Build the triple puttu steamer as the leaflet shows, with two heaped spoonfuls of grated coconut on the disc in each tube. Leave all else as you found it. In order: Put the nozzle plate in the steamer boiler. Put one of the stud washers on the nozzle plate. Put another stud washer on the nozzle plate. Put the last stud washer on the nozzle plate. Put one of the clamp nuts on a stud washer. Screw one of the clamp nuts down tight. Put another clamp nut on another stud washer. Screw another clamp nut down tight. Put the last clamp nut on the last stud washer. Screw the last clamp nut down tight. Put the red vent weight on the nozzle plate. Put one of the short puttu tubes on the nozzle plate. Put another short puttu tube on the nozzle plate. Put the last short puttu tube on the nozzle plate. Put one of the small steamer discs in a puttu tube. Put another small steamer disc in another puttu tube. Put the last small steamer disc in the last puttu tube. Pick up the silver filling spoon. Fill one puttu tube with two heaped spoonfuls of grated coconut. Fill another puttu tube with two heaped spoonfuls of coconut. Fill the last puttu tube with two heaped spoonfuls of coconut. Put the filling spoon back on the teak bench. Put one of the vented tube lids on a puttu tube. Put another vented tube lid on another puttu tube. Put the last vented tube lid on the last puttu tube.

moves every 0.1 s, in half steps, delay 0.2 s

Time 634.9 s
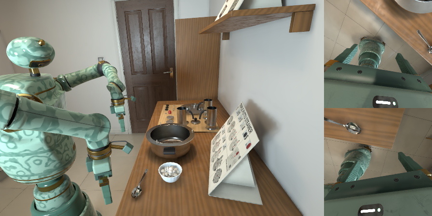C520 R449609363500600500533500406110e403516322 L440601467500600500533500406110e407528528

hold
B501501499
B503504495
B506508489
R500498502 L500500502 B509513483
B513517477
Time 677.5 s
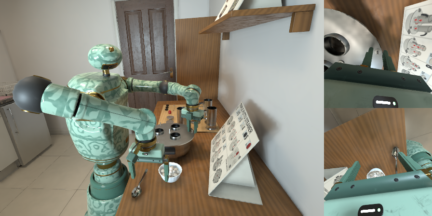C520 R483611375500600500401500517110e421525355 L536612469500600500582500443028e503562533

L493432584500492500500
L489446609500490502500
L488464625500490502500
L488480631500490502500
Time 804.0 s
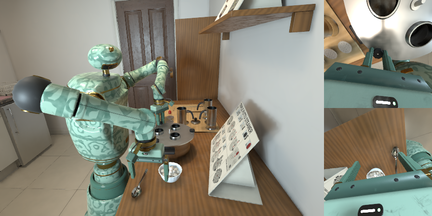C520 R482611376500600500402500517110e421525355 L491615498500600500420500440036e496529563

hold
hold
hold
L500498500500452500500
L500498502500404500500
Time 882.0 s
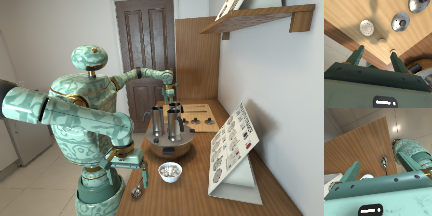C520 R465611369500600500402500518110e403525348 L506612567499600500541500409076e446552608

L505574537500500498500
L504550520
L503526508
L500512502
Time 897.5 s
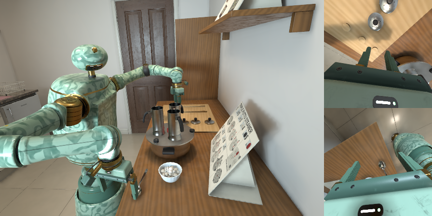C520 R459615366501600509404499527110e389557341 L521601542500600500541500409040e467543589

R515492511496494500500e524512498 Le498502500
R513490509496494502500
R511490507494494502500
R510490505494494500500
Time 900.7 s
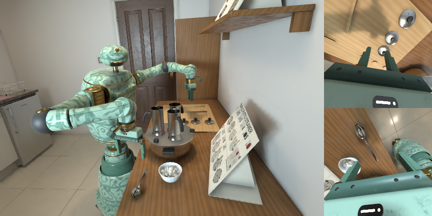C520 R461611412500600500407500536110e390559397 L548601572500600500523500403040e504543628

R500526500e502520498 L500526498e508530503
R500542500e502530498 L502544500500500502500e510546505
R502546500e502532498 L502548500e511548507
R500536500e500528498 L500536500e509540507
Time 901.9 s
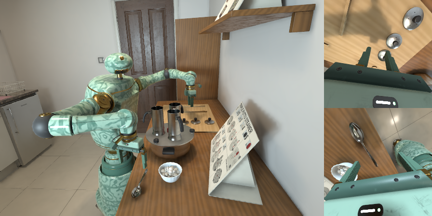C520 R460624413500600500407500536110e390564397 L548614571500600500523500403040e507559631

R496500500e498508500
Re498520498
hold
Re500514498
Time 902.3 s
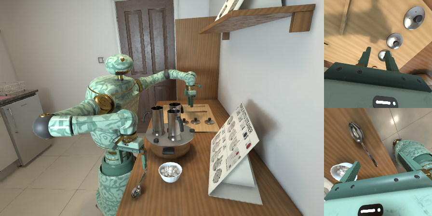C520 R460624412500600501407500536110e390566397 L548614571500600500523500403040e507559631

Re500522496
hold
hold
Re500512500 Le498500500
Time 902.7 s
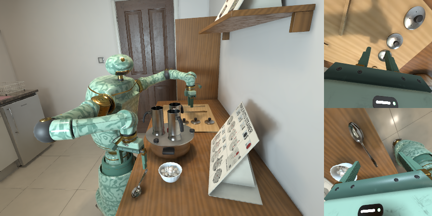C520 R461624412500600500407500536110e390569397 L548614571500600500523500403040e507558631

hold
hold
hold
hold
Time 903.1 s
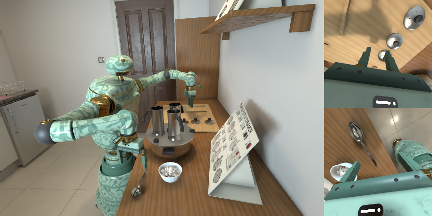C520 R461624412500600500407500536110e390571397 L548614571500600500523500403040e507558631

hold
hold
hold
hold
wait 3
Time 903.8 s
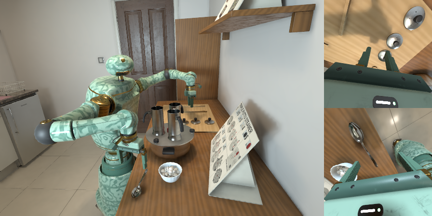C520 R461624412500600500407500536110e390571397 L548614571500600500523500403040e507558631

R518516505494488502460
R537532511490478503460
R543538511490476503460
R535530509490480501462
R522518506492486501500
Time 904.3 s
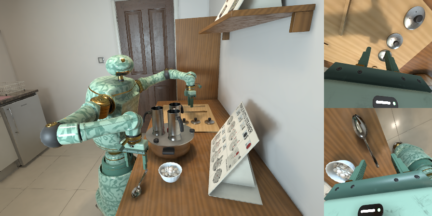C520 R468630414499600494403500523047e398575395 L548614571500600500523500403040e507558631

R512510503
R506504502500498500500
R502500500500498500500
hold
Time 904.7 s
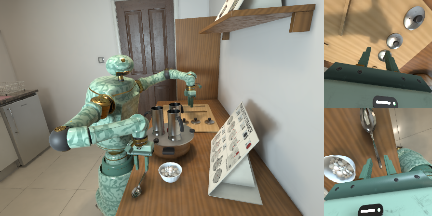C520 R470632415498600492402500518034e403577394 L548614571500600500523500403040e507558631

hold
R498500502
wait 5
R498498500
hold
hold
hold
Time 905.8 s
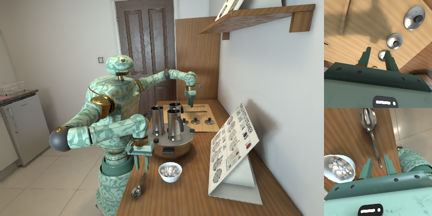C520 R470632415498600491402500517034e403577394 L548614571500600500523500403040e507558631

R500516496
R501532492
R500536494
R500532496
R500524498
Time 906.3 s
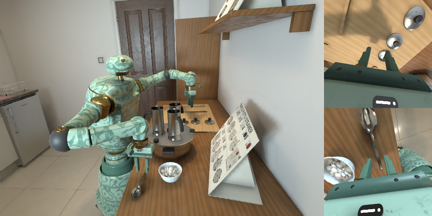C520 R470637414498600492402500517034e403578394 L548614571500600500523500403040e507558631

R498520500
R498514502
R500508500
R500502500
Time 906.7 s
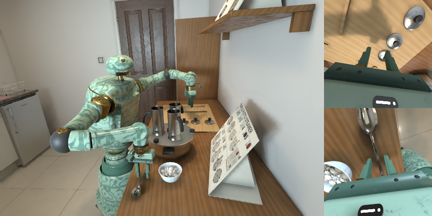C520 R470642413498600492402500517034e403579394 L548614571500600500523500403040e507558631

hold
R498498502500498500466
hold
hold
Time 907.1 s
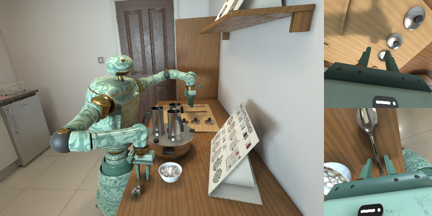C520 R470643414498600492401500517032e403579394 L548614571500600500523500403040e507558631

hold
hold
hold
R500488500
R500474500500502498500
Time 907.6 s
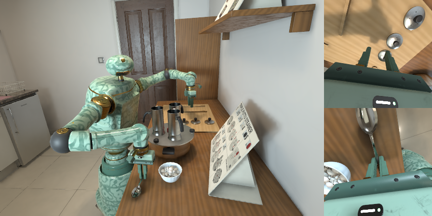C520 R470643414498600492401500517010e403579394 L548614571500600500523500403040e507558631

R506456498506512496500
R516442495516526495500
R529430486531544490500
R538422475539558483500
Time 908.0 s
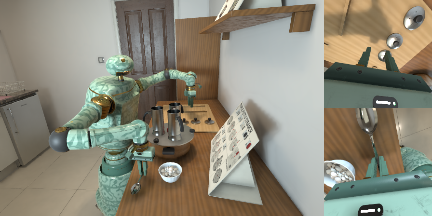C520 R473633413501600500405501530010e403577394 L548614571500600500523500403040e507558631

R537422465544564473500
R531426460543566467500
R522430454539566463500
R514432449534566457500
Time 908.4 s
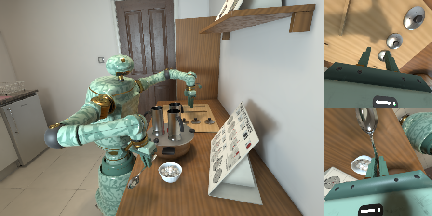C520 R480617405526593525429501571010e396573395 L548614571500600500523500403040e507558631

R502438446528566452500e403470534
R490442447524566450500e396482544
R480450452518562449500
R473456458512558451500
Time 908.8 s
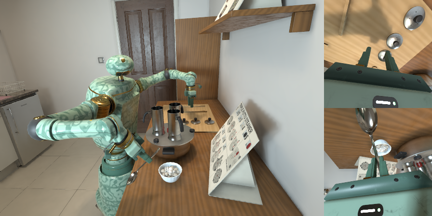C520 R481605396562575523465501594010e377567402 L548614571500600500523500403040e507558631

R476468472505544462500
R483480485502528476500
R491490491499516486500
R494494496499508492500
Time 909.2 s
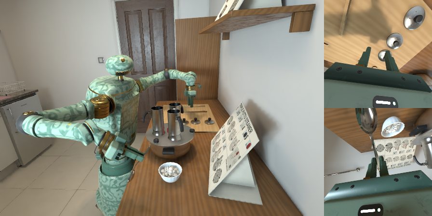C520 R476598389586552501499500600010e362566412 L548614571500600500523500403040e507558631

hold
R500498500500500500500
hold
hold
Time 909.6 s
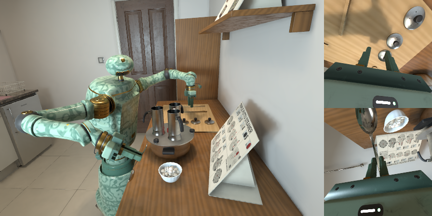C520 R476598389587550499501500600010e360566413 L548614571500600500523500403040e507558631

R498500502
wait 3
Re502514498
Re500532498
Re498546498
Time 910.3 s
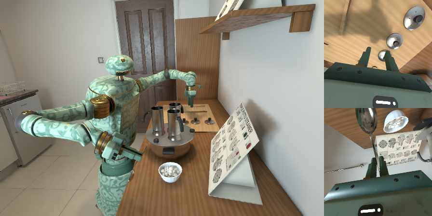C520 R476598389587550499501500600010e360567413 L548614571500600500523500403040e507558631

Re500550498
Re502550498
R498500500e506552498
R498500500e508550499
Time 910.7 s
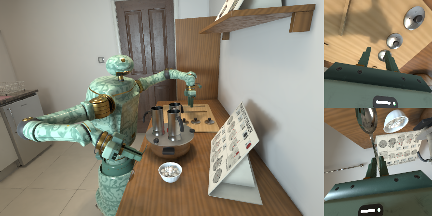C520 R476598389587550499501500600010e360577412 L548614571500600500523500403040e507558631

Re508548499
Re512548499 Le500498498
Re516548499
R500500500502500500500e514548501
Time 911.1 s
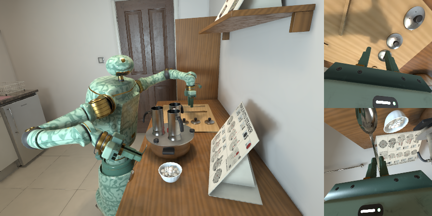C520 R476598389587550499501501600010e362588412 L548614571500600500523500403040e507558631

Re508526501
hold
hold
R517488509
